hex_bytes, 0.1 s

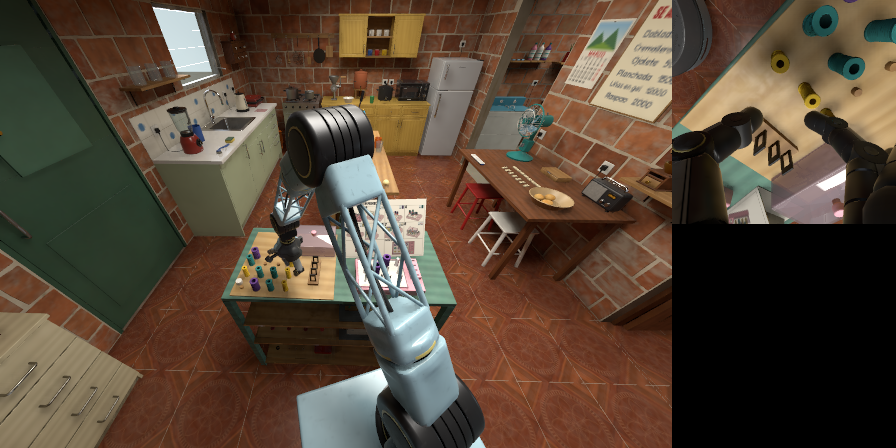R -194 778 620, -5 100 6, -68 -8 73, 45, tips 0 -35 176, 30 125 157, 0 33 178, -30 124 158. Base. Head -15 41. Camera 1765, 0 65 76, 100 0 0

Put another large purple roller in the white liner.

8FA8A38247F48007F5B4C800800800800800800800800800800800800800800800800800
